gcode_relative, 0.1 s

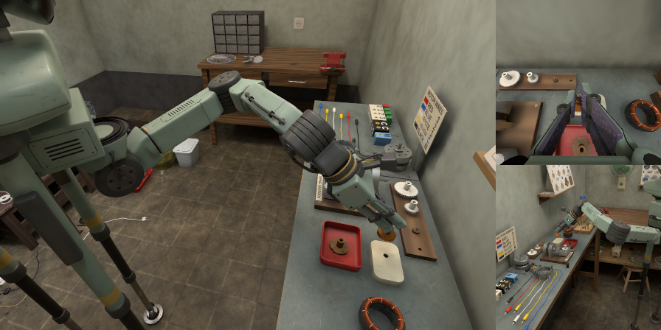R 649 -465 113, 48 -54 -69, -75 -66 0, 7. Base. Camera 243 -603 524, 41 67 -62, 84 -55 -4

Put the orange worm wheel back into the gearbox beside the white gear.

G91 G1 X5.9 Y20.7 Z8.7 A0.0 B0.0 C0.0 S0.3
